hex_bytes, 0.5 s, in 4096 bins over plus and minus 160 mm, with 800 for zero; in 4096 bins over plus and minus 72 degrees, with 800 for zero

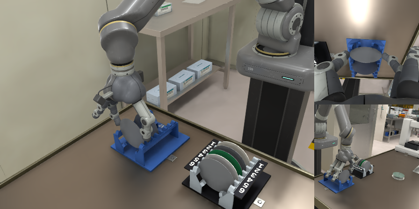R -104 493 659, 0 100 0, -75 0 66, 93, tips 0 -61 176, 30 120 162, 0 55 178, -30 118 162. Camera 605, -3 54 84, 100 6 0

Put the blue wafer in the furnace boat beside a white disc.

7FB7FE6978008008006A2800800800800800800800800800800800800
